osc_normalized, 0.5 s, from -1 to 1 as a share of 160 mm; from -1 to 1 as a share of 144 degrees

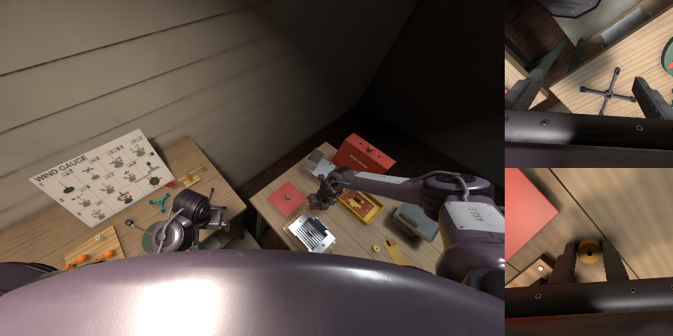R 427 -304 14, 0 0 -100, 10 -100 0, 31. L 269 148 234, 0 0 -100, 0 100 0, 110. Base. Camera 124 0 843, 54 1 -84, 1 -100 0

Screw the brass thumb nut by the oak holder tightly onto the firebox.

[-0.006, 0.001, 0.081, 0.001, 0.001, 0.052, 0.72, 0.000, 0.000, 0.000, 0.000, 0.000, 0.000, -1.00, 0.000, 0.000, 0.000]
